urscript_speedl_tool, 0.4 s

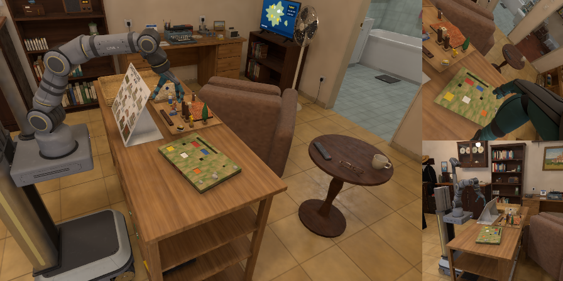R -150 429 875, -27 96 -12, 88 29 38, 81, tips 13 -10 103, 18 89 104, 3 90 105. Base. Camera 752, 2 58 82, 100 -4 0

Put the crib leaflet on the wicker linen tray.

speedl(in_tool([0.000, 0.000, 0.000, 0.00, 0.00, 0.00]), a=5)
rq_move(0)
set_thumb([0.000, 0.000, 0.000])
set_index([0.000, 0.000, 0.000])
set_middle([0.000, 0.000, 0.000])
set_base([0.000, 0.288, 0.022])
